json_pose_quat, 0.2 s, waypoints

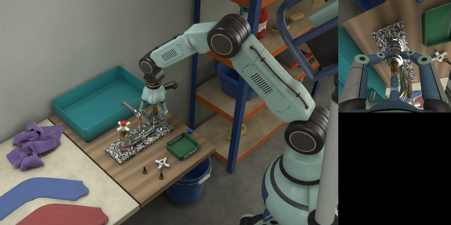R 512 -184 99, 0 0 -100, -13 99 0, 29, tips 0 -23 146, 19 12 146, -19 10 146. Base. Camera 181 983 1226, 17 -72 -68, -97 -23 0
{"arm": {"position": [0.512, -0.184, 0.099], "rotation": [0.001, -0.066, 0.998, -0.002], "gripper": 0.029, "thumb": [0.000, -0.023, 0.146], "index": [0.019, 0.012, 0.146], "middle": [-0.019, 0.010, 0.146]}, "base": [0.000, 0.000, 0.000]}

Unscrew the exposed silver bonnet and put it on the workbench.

{"arm": {"position": [0.511, -0.184, 0.100], "rotation": [0.001, -0.252, 0.968, -0.002], "gripper": 0.014, "thumb": [0.000, -0.004, 0.137], "index": [-0.006, -0.007, 0.129], "middle": [0.009, -0.001, 0.130]}}
